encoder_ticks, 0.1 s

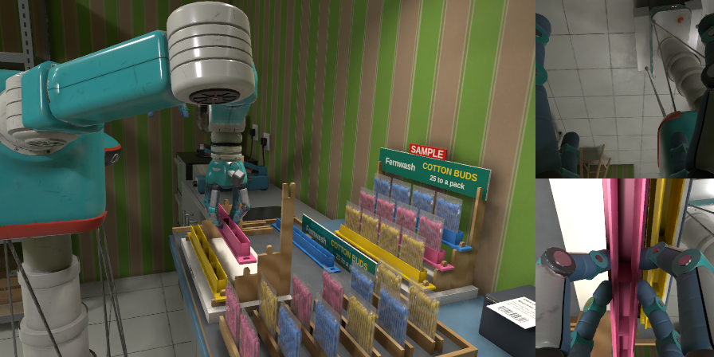R joints 90 76 -88 132 -85 75 123, 346 -260 130, 0 -1 -100, -64 77 -1, 25, tips 0 -19 122, 20 0 122, 0 19 122, -20 0 122. L joints 97 80 -58 122 -59 103 18, 332 269 321, 0 0 -100, 62 -78 0, 126, tips 0 73 123, 73 0 123, 0 -73 123, -73 0 123. Torso joints 441. Base. Camera 108 -936 372, 43 88 -21, 90 -43 3
3073,2909,1045,3546,1080,2902,3451,25,0,-19,122,20,0,122,0,19,122,-20,0,122,3147,2960,1388,3440,1375,3215,2248,126,0,73,123,73,0,123,0,-73,123,-73,0,123,441,0,0,2048

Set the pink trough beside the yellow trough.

3070,2913,1045,3548,1077,2898,3447,10,0,-10,118,7,-2,116,0,6,116,-6,-2,116,3147,2960,1388,3441,1375,3215,2249,126,0,73,123,73,0,123,0,-73,123,-73,0,123,441,0,0,2048
